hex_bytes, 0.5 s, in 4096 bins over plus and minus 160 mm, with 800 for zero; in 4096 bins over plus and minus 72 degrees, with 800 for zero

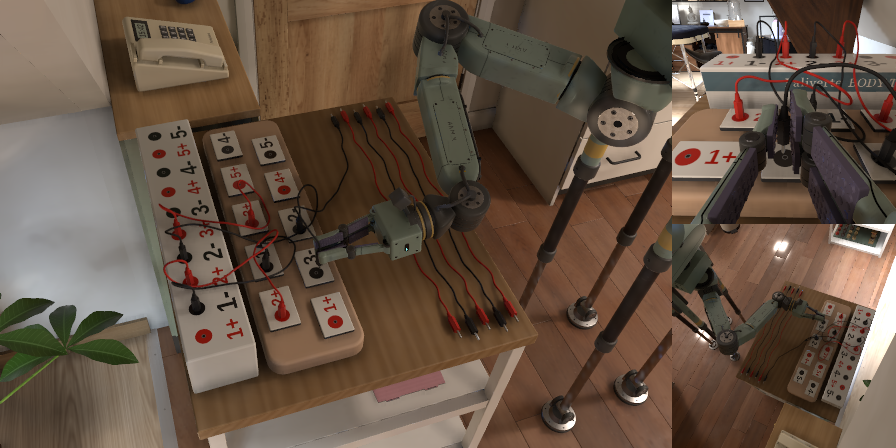R 17 825 673, -94 10 -33, -33 0 94, 10. Base. Camera 920, 3 75 66, 100 -4 0

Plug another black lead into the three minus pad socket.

7888148317FD81A7DFFFF800800800
